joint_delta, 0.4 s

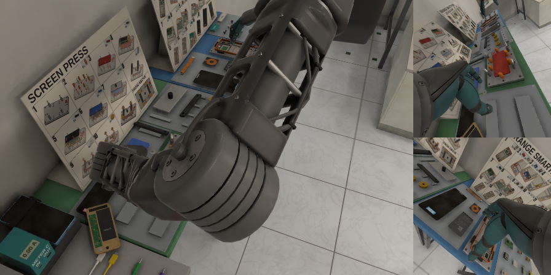R joints -67 -6 23 137 40 -39 -33, 158 -339 91, 0 0 -100, 100 0 0, 96, tips 15 -12 123, 21 106 124, 4 106 125, -13 107 122. L joints 41 75 -88 107 110 -29 -77, 339 285 70, 2 -2 -100, -18 98 -2, 43, tips 15 -7 124, 15 -86 125, 7 -43 74, -10 -40 66. Torso joints 565. Base. Camera 83 781 801, 13 -67 -73, -98 -21 2

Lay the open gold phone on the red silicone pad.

Rt500500500i500500500r500500500 L529421552323554207170499t500500500i500500500m500500500r500500500 B500500500
